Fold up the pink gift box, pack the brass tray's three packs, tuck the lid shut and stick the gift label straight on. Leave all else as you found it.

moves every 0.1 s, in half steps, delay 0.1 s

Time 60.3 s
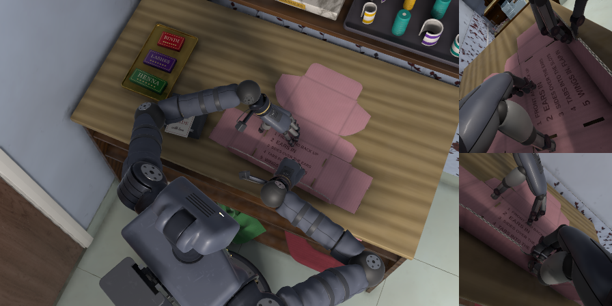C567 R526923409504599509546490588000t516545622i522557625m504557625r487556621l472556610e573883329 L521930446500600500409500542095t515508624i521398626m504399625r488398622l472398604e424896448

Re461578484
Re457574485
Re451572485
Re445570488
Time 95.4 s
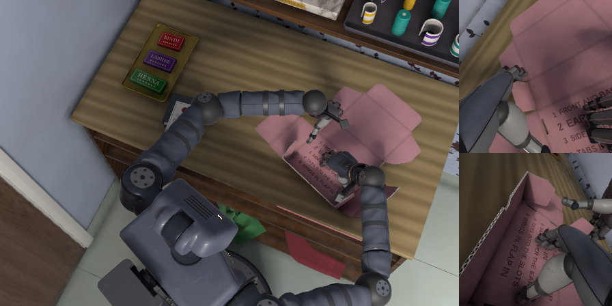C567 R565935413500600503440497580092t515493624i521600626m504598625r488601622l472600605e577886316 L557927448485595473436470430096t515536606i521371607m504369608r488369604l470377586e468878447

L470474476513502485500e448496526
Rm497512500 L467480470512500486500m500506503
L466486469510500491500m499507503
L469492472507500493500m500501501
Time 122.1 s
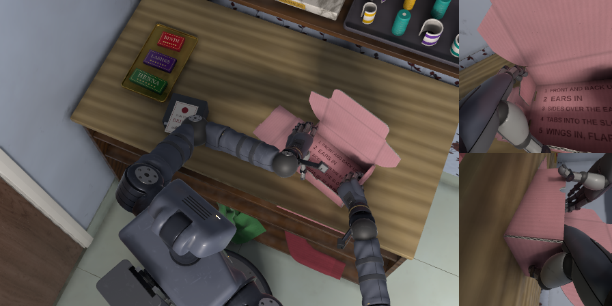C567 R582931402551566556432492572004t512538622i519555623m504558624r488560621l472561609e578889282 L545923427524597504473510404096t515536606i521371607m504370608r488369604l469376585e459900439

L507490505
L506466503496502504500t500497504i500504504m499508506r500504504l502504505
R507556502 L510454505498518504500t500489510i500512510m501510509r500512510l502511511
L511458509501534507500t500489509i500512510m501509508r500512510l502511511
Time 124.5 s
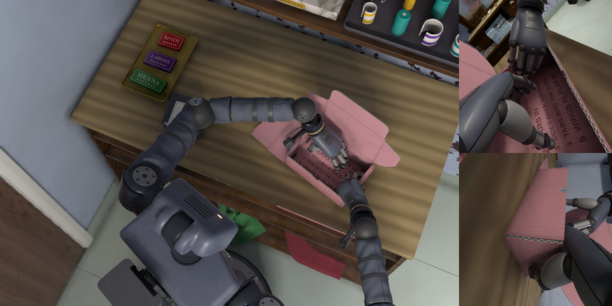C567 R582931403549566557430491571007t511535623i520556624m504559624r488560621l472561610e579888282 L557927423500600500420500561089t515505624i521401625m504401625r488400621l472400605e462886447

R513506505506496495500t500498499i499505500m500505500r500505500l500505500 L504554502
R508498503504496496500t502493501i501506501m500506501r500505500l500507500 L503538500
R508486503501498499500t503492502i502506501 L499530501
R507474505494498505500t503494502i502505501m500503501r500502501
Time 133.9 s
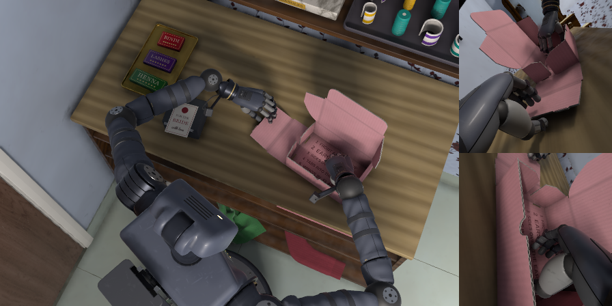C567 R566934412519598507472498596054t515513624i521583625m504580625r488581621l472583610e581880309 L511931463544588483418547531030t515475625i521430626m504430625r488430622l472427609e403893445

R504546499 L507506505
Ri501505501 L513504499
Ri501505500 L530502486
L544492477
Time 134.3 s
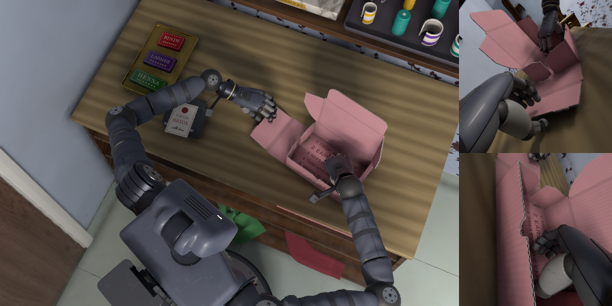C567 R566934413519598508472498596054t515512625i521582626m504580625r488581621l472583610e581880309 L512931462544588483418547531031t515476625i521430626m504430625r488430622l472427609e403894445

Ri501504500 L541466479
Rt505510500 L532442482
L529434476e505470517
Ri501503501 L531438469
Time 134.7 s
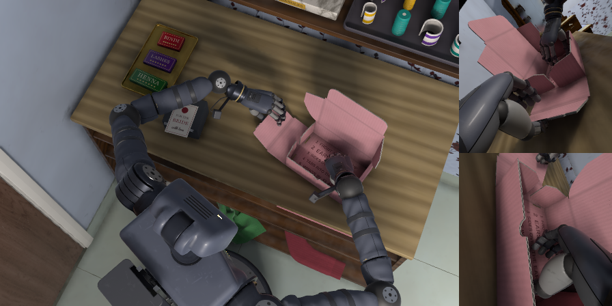C567 R566934413519598507472498596054t515512625i521582625m504580625r488581621l472583610e581880310 L519923457544588484417547531032t515477625i521430626m504430625r488430622l472427609e406892447

Rt505511500 L534444463
R504546496t504511499 L537448458t501498499
Ri501503500 L543454455t502497499
Rt504512499 L548464451
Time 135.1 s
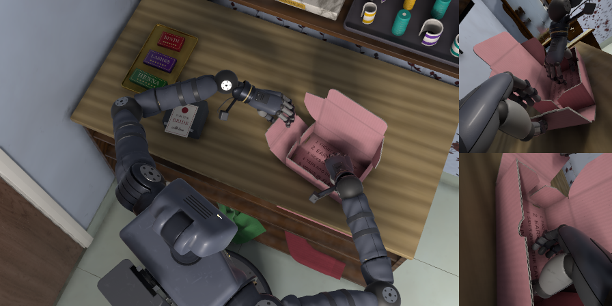C567 R566934413519598508472498596054t515512625i521582626m504580625r488581621l472583610e581880309 L525909448544588484417547531033t514478625i521430626m504430625r488430622l472427609e409887450

Ri501502500 L552476447500500503500t502497500
Ri500501500 L556486446501500507500
Ri500500501 L561496448501500507500
Rt505512500 L562508449503500506500t502498500e564504504
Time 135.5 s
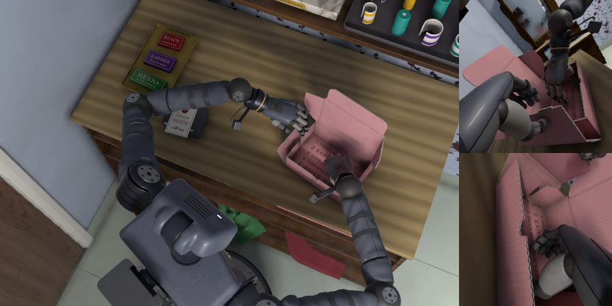C567 R566934412519598507472498596054t515512624i521583625m504580625r488581621l472583610e581880309 L535902436542589484416545532031t515476624i521430626m504430625r488430622l472427609e419887453

Ri501499501 L560524453501500504500
L554532464501500504500
Ri501499500 L533524483500500503500t501500500
Rt505513499 L508502506t501500500i500499500m500499500r500499500l500499500
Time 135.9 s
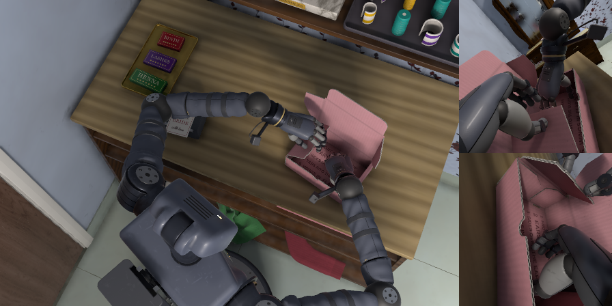C567 R566934413519598508472498596054t515512624i521582626m504580625r488581621l472583610e581880309 L546905425539591486415541533030t515476624i521430626m504430625r488430622l472427609e432889452

Ri501498500 L483468532500502503500t501501500
L468448548501504507500t501504500i500496500m500496500r500496500l500496500
L467460549504506510500t500505500m500497500
Rt505514499i501497500 L468482545505510514500t500507500i500495500m500495500r500495500l500495500
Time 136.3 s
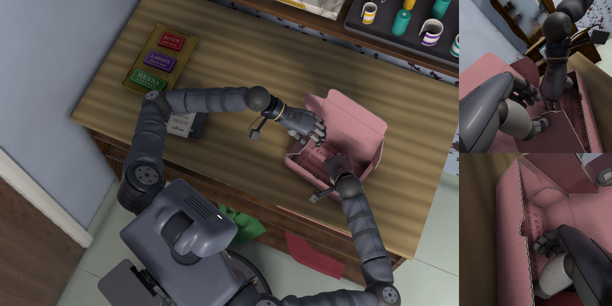C567 R566934413519598507472498596054t515512624i521582625m504580625r488581621l472583610e581880309 L543899429536592486414538534033t516477624i521429626m504428625r488428622l472426609e430885454

L467496544505512517500t499507500i500496500r500496500l500496500
L462500548506512516500t499506500i500495500m500495500r500495500l500496500
Ri501496500 L452506560508512515500t499503500l500497500
Rt505515499 L444510572506514513500t499502500i500496500m500496500r500496500l500496500
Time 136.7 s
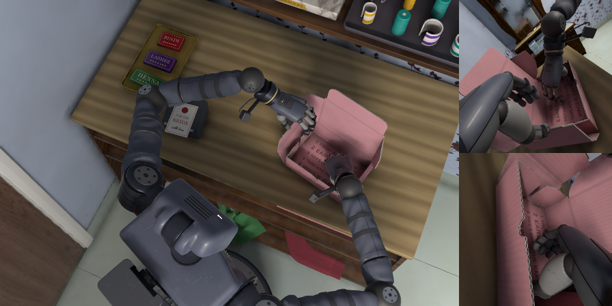C567 R566934413519598507472498596054t515512624i521582625m504580625r488581621l472583610e581880309 L533896438525596488414527543047t516485624i521423626m504423625r488423622l472420609e427880456

Ri501495501 L438514581505514512500
L437518582504514510500t500503500i500496500m500496500r500496500l500496500e464480503
Ri500494501 L437520582504514510500
L444516572504512510500m500498500
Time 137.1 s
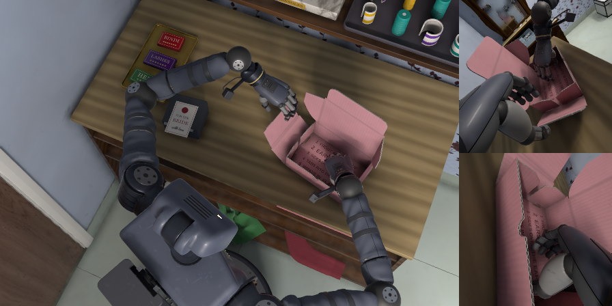C567 R566934413519598507472498596054t515512624i521582625m504580625r488581621l472583610e581880309 L519898453516598491417519553053t515487624i521419626m504419625r488418622l472416609e419876457

Rt505516499i500494500 L470512544503508506500
hold
Ri501494500
Rt506517499
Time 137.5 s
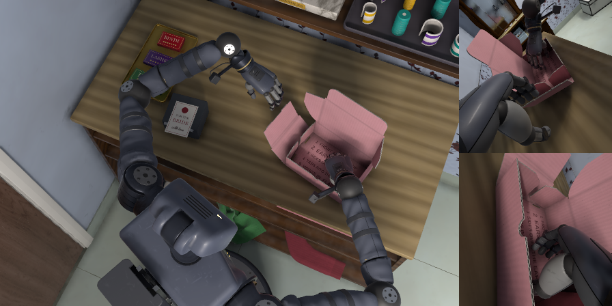C567 R566934413519598508472498596054t515512624i521582626m504580625r488581621l472583610e581880309 L510899463512599492420515558057t515489624i521417626m504417625r488417622l472414609e416874457

Ri501493500
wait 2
Rt506518498 L507506507
Ri500492499
hold
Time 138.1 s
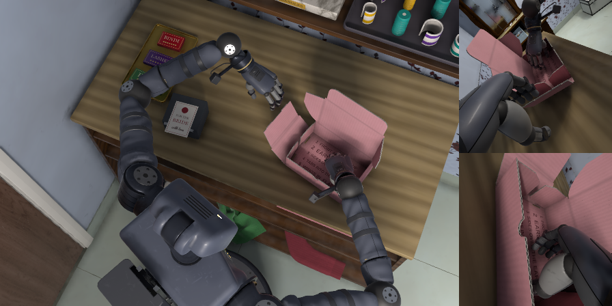C567 R566934413519598508472498596054t515512625i521582626m504580625r488581621l472583610e581880309 L510899463512599492420514558057t515489624i521417626m504417625r488417622l472414609e417874457

Rt506519498
L507506505
Ri500491500 L504532507494500497500
R504548496 L499570511489502488500
Rt506519498i500490500 L499594511484504479500
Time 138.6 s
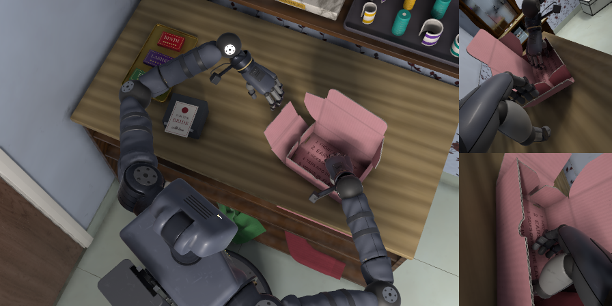C567 R566934413519598507472498596054t515512624i521582625m504580625r488581621l472583610e581880310 L510901463513599491420516558057t515489624i521417626m504417625r488417622l472414609e416875456

L505596506479502474500
Ri501492500 L523564490481500476500
L545518472488500484500
L559488460492500491500e524510500
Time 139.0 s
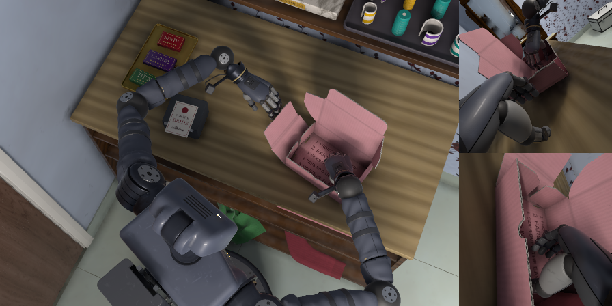C567 R566934413519598508472498596048t515517624i521578625m504580625r488581621l472583610e581880310 L511918462530593478426537556057t515489624i521417626m504417625r488417622l472414609e413886452

Rt505511499 L560478459493500493500e527504503
Rt504506500i501495500 L560478459495500494500
Rt503502500 L563484459496500496500
Rt502498501i501496500 L566490459497500497500
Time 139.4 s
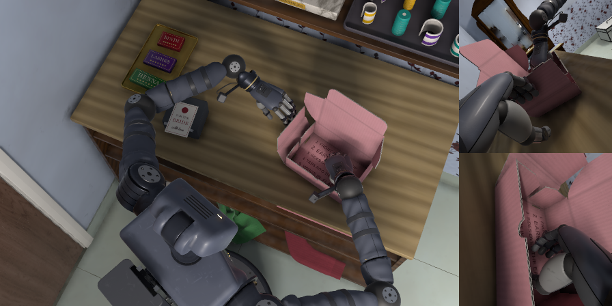C567 R566934413518598509472497596038t517526623i521578625m504580625r488581621l472583610e581880309 L523913452536589473428545554057t515489624i521417626m504417625r488417622l472414609e419888452

R506548492t502495501 L568494462497500497500
Rt502493502i501497500 L565506465496500496500
Rt501490502i501498500 L561524463495500494500t500498500i500501500m500502500r500502500l500502500
Rt501488502 L550546468501500504500t500495500i500501500m500501500e536512492
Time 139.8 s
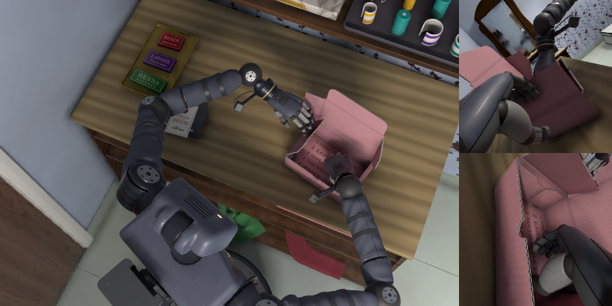C567 R566934413518598509472496596038t517526623i521577625m504580625r488581621l472583610e581881309 L537911443539588472430548553056t515489624i521418626m504417625r488417622l472414609e429891451

Rt501486502i501499500 L536560478512500516500t500498500i500502500m500502500
Rt500484503i501501501 L525558488517498522500t500496500i500503500r500503500l500503500
Rt500482503 L513548496517500525500t501488498i500508499m500504499r500506500l500506500
Rt500480502i501502501 L506534503516500523500t500491499i500505500m500503500r500507500l500506500
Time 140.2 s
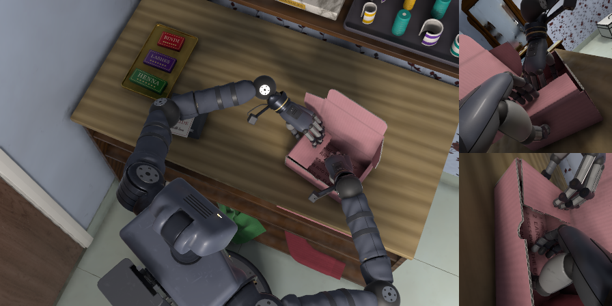C567 R566934414518598509472497596039t517524623i521576625m504580625r488581621l472583610e581880310 L544921437531592477426539555051t515486624i521421625m504419625r488419622l472417609e437892450

Rt500479502i501503501 L504526504513500520500t500494500i500504500m500503500r500506500l500506500
Rt499478502i502505501 L506520503511500515500t500497500i500505500m500502500r500505500l500505500
Rt499477501 L504518504511500512500t500497500i500505499m500503500r500504500
Rt499475501i502507500 L503516506509500510500t500496500m500503500r500501500l500503500
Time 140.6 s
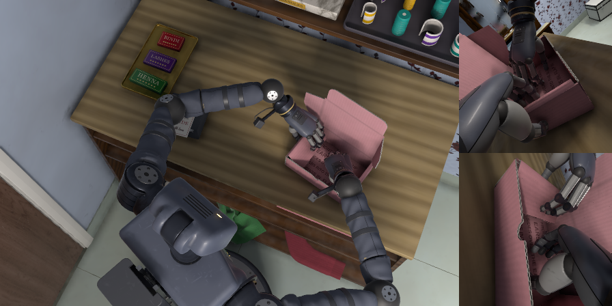C567 R566934414519598508472497596039t517524623i521575625m504580625r488581621l472583610e581880310 L543926438518598487422522559040t515479624i521426625m504423625r488426622l472425609e441889451

Rt499473501i502508500 L503514506510498508500t500496500i500503500m500503500r500501500l500503500
Rt499472500i502509500 L501512504510498505500t500495499m500503500r500501500
Rt499471500 L500512506510500505500t500494499i500504500m500503500l500503500
Rt500470500i501507501 L500512506508500503500t500494499i500505500m500503500
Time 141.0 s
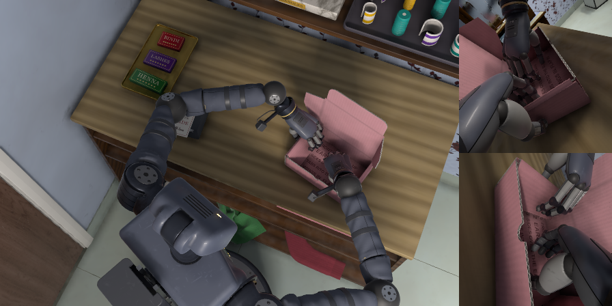C567 R565934414519598508472497596042t515523623i522579625m504580625r488581621l472583610e581880310 L542928439513599495421513559033t515476624i521429625m504426625r488428622l472429609e441887452

Rt500471499 L500510506510500502500t500495499i500505499r500501500l500502500
L500510506511500501500t500494499i500506499m500503500r500502500l500503500
Rt502496500i500499500m500499500 L501510507513498496500t501494499i500506499m500503500
Rt503520499i499493499m500496499 L501508504519498491500t501494499i500506499m500504499
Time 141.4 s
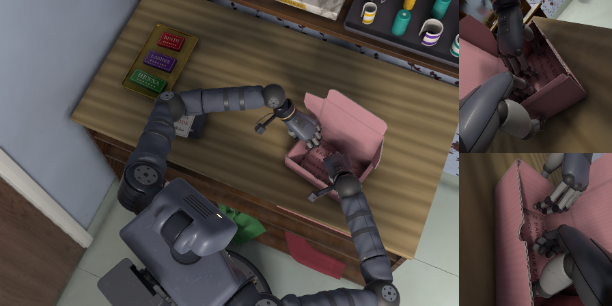C567 R565934414519598508472497596062t512503624i522580625m504580625r488581621l472583610e581880310 L541929440512599502420508560023t515469622i521432625m504430625r488430622l472431609e440886453

Rt504538496i499485498m500493498 L501508504523500484500t501493498i500507499m500504499r500502500l501502500e470494506
Rt506549491i499477497m500491498 L503506503528500477500t500493498i500507499m500504499l501503500
Rt506543492 L503504503534498472500t500492498i500507499r500502499
Rt505520495i500484498m500498500 L504504502538498468500t500492498i499506499m500503500r500502499l500502500
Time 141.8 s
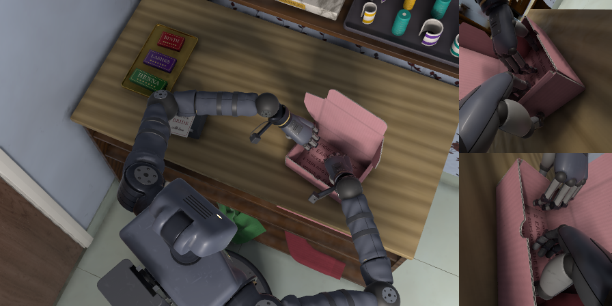C567 R565934413518598509472497596037t512525622i521580624m504574624r488581621l472583610e581881309 L541930440523595520421507561014t516464622i521437624m504434624r488432622l473434609e434886453

Rt499472507i501504502m500508502r500499500l500499500 L503504500541498465500t500491498i499507498m500503500l500502500
Rt498467508i501506502m500510502r500500501l501500500 L504506502541498465500t500491497i499509497m500504499l500502500
Ri502507502r500500501 L506506503541498465500t499489496i500510497m500504499l500503500
Rt499475503r500501500l500501500 L507504505531500475500t499488495i500510497m500504499r500501500
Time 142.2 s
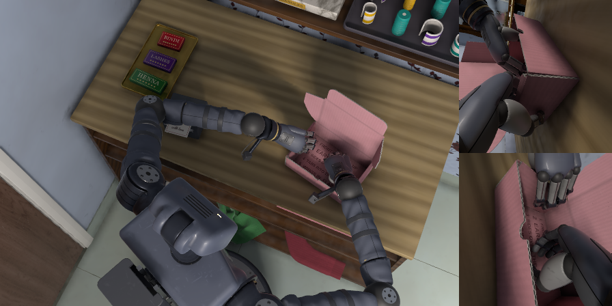C567 R565934414517598511471494596028t516534621i520577624m504577625r488581622l472582610e581881309 L541929441544577546421508561009t517462622i521438624m504437624r488434621l473437609e425891451

Rt500473503i502506502r500500499 Lt499486495
Rt500471503 Lt499485494i499510497m500503499
Rt501471502i501507502 L508504506501500499500t499483494i499510497m500503499r500501500l500502500
Rt502471501 Lt499482493i499511497m500504499
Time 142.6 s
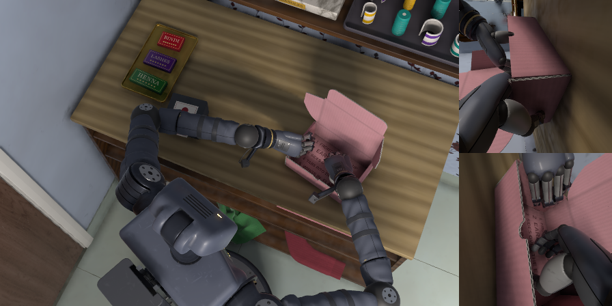C567 R565934414518598510471495596040t514524623i521578625m504580625r488581621l472583610e581881309 L541929441552565556422509562007t517462622i521440624m504439624r488435621l473439609e421896448

Rt503471500i501508501 Lt499480492i499512496m500505499r500501500
Rt504473499i501509500 Lt499479491i499513495r500502500l501503499
Lt499478490i499513495m500506498
Rt506482499i501510500 L510506508t499477490i499514495
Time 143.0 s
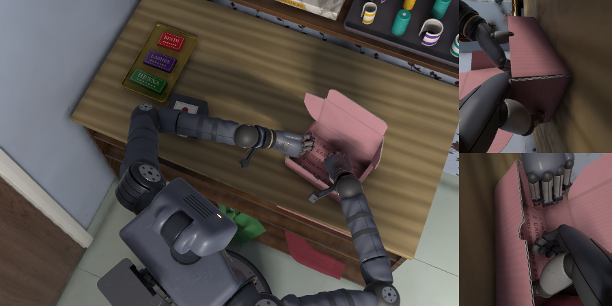C567 R565934414518598509471496596055t512510624i521578626m504580625r488581621l472583610e581880309 L541929441552565555422509562006t517461622i521441625m504440624r488436621l472439610e421896448

Rt507488499 L508520506t499475489m500506498r500502500
Rt507495500 L507536505t500474488i499514495
Rt507500500 L506552503t500473487r500502500
Rt507504500i501508500 L506564503t504472486i500514494m501506497r500502500
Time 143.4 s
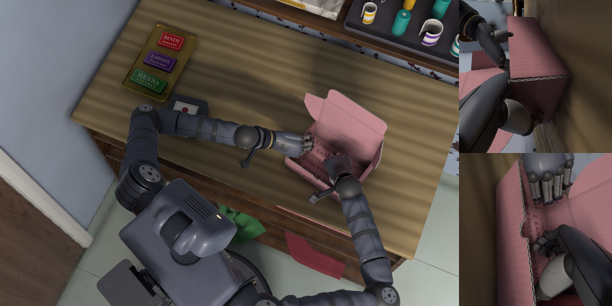C567 R566934413519598509471496596068t513498624i521580625m504580625r488581621l472583610e581881309 L541929441552565555422510562004t515462622i520444624m504442624r488438621l472439609e421897447

Rt507506500 L506564503t505471485i500514493r500502500
Rt508509501 Lt507471486r500502499
Rt508510501i501505501 Lr500503499
Rt508512500i501503501 Li500514494
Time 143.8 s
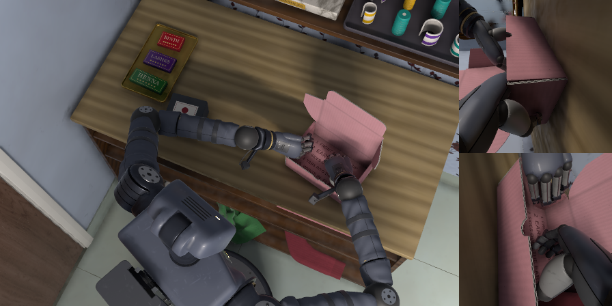C567 R566934412519598509471497596066t513501624i521584625m504580625r488581621l472583610e581880309 L541931440551566555421510561004t511462622i520445624m504442624r488440621l472439609e422897447

Rt509514500 Lr500502500
Rt509516500i501502501
Rt509518500i501500501 L505554506t506479491i500510496m500504498l501501500
Rt509518500 L505546506t502494498i500503499m500501500r500501500l500501500
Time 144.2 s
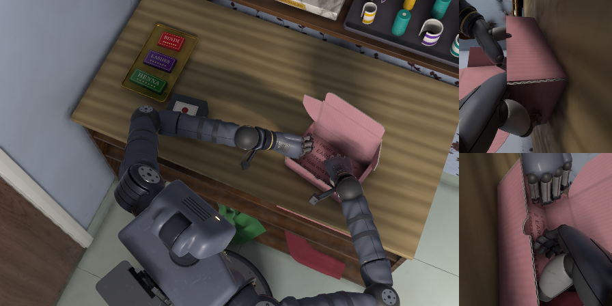C567 R566934412519598509471497596064t514504624i521585625m504580625r488581621l472583610e581880309 L541931440551566555422510561004t511462622i520445624m504443623r488441621l472439609e422897447

Rt508518500i501499501 L507538507t500501500i500499500m500499500r500499500l500499500
Rt508518499i501499500 L508528509t500502500i500497500m500497500r500497500l500497500
Rt507518499i501498500 L508518509t501502500i500496500m500496500r500496500l500496500
Ri501498500 L507508510t501503500i500495500m500495500r500495500l500494500
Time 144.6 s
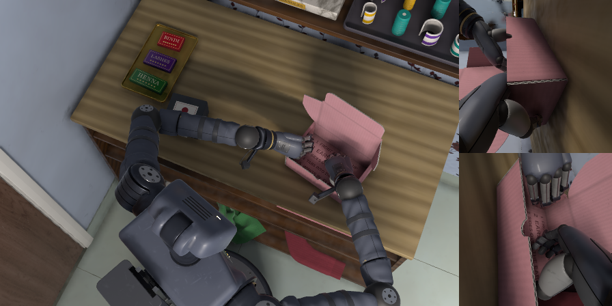C567 R566934412519598508472498596057t516510624i521583626m504580625r488581621l472583610e581880309 L541931440551567554422510562008t510466622i520444624m504442623r488440621l472438609e422897448

Rt505515500i501497500 L508498512t502506501i500493501m500494501r500495500l500493500
L509486510501500501500t503507501i500493501l501495500
Rt503509500i500497500 L509472510494498508500t503505501m500496501r500497501
Rt502506500 L508456509483496520500t502502501i501497501m500498501
